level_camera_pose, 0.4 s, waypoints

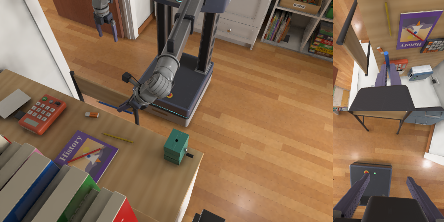R -296 815 1016, 0 100 0, -90 0 43, 80. L -171 758 534, -62 76 19, -38 -7 -92, 7. Camera 1729, 0 82 57, 100 0 0
R426704504500600500410500543080 L457689384438576519462493408007

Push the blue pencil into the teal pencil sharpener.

L468688380433574500451455425000
